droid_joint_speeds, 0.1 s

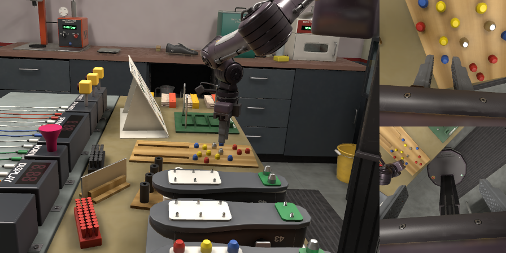R joints 148 11 -101 98 -84 55 174, 376 23 589, 0 0 -100, 0 -100 0, 110. L joints 5 62 -39 114 -71 -39 133, 306 290 84, 0 0 -100, 26 -96 0, 27. Torso joints 938. Base. Camera -238 1269 487, 54 -78 -32, -81 -58 5

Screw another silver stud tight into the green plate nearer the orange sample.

[0.00, -0.01, 0.01, 0.00, 0.00, 0.00, 0.01, 0.00, 0.21, -0.48, -0.09, -0.44, -0.08, -0.21, 0.26, 0.75, 0.000, 0.000, 0.000, 0.00]
